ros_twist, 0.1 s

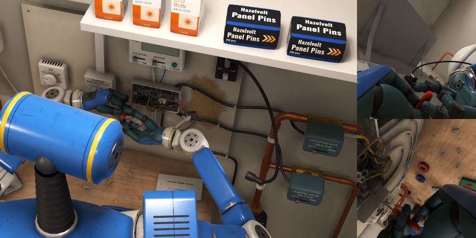R 597 -65 302, 35 81 47, 8 47 -88, 13, tips 15 27 125, 15 66 125, 7 44 74. L 621 -77 298, 2 -91 -42, 7 42 -91, 0, tips 15 -36 125, 17 -51 125, 6 -44 67. Camera -590 -215 1515, 70 0 -71, 6 -100 6

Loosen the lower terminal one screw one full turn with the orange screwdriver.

right_twist: {linear: {x: 0.000, y: 0.000, z: 0.000}, angular: {x: 0.00, y: 0.00, z: 0.00}}
right_gripper: {position: 0.013}
right_thumb: {thumb_x: 0.000, thumb_y: 0.000, thumb_z: 0.000}
right_index: {index_x: 0.000, index_y: 0.000, index_z: 0.000}
right_middle: {middle_x: 0.000, middle_y: 0.000, middle_z: 0.000}
left_twist: {linear: {x: 0.000, y: 0.000, z: 0.000}, angular: {x: 0.00, y: 0.00, z: 0.00}}
left_gripper: {position: 0.000}
left_thumb: {thumb_x: 0.000, thumb_y: 0.000, thumb_z: 0.000}
left_index: {index_x: 0.000, index_y: 0.000, index_z: 0.000}
left_middle: {middle_x: 0.000, middle_y: 0.000, middle_z: 0.000}
